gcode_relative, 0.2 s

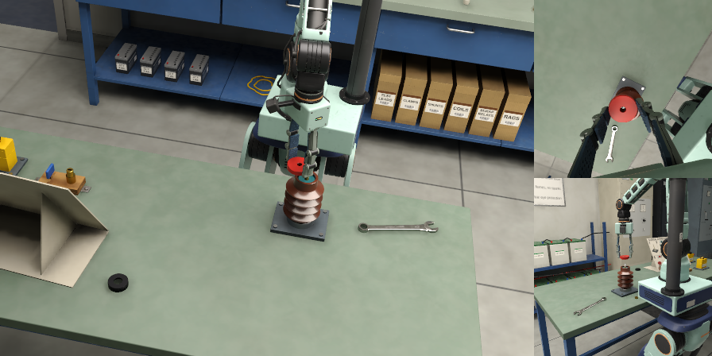R 363 59 225, 0 1 -100, -71 -70 0, 57. Base. Camera 1607 215 1205, -76 -14 -64, -24 97 8

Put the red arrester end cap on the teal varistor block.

G91 G1 X-7.6 Y5.3 Z-1.3 A0.0 B0.0 C0.0 S44.0
